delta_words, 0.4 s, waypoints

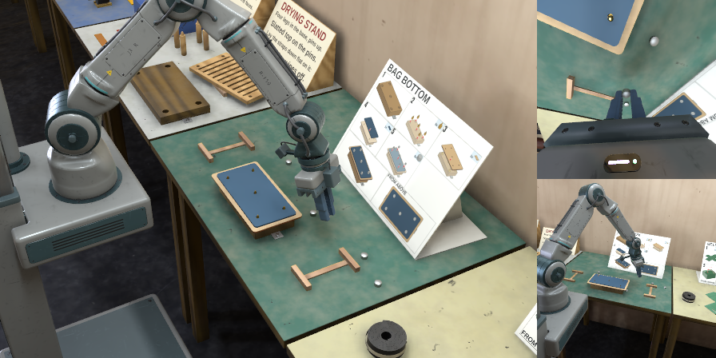R 125 1012 1215, 23 96 -16, 55 0 83, 14. Base. Camera 1090, 0 60 80, 100 0 0

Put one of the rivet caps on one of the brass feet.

R left 81 up 15 away 43 tipleft 1 close 13 B500500500
